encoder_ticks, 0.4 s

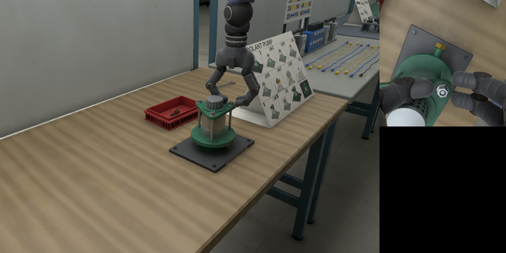R joints 32 134 -85 124 -35 9 -43, 128 -795 144, 1 0 -100, -65 76 -1, 22, tips 0 -23 158, 15 21 160, -15 22 160. Torso joints 744. Base. Camera 707 -111 520, -47 -75 -46, -85 53 0
2407,3571,1080,3464,1648,2151,1559,22,0,-23,158,15,21,160,-15,22,160,744,0,0,2048

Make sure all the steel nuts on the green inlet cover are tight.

2407,3570,1080,3463,1648,2150,1558,16,0,-19,158,15,17,160,-15,17,160,744,0,0,2048
